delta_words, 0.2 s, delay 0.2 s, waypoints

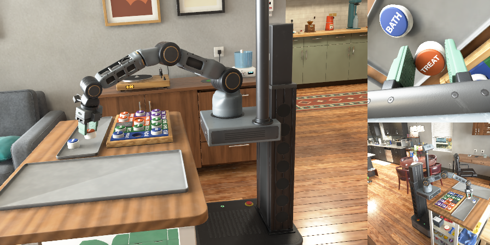R -425 416 1364, -26 95 17, 55 0 83, 45. Base. Camera 1291, -2 29 96, 100 7 0

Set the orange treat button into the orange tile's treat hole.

R right 6 up 13 away 24 tipleft 1 close 10 B501500500
